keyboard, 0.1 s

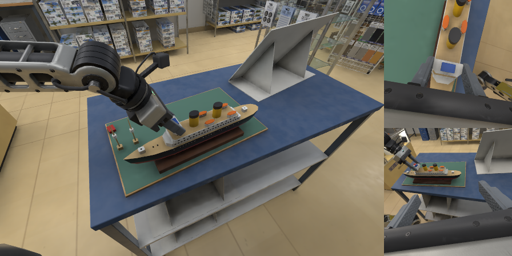R 382 114 139, -59 40 70, 74 -8 67, 110. L -44 302 309, 49 83 27, 48 0 -88, 51. Base. Head 13 46. Camera 445, 0 72 69, 100 0 0

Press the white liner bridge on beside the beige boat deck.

L> f3 x10
